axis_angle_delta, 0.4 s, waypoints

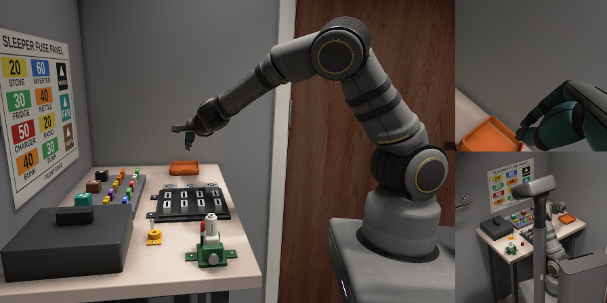R 562 -251 979, 34 -37 -87, 30 -83 47, 0, tips 13 33 105, 14 47 105, 5 38 53. Base. Camera 314 629 1188, 14 -96 -24, -99 -15 2

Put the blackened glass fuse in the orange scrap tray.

position: 2.0 -4.8 -3.9; rotation: -0.70 -0.43 -0.56 0.6; thumb: 0.1 0.9 -0.3; index: 0.2 -0.9 -0.4; middle: 0.0 0.0 0.0
base: 0.0 0.0 0.0
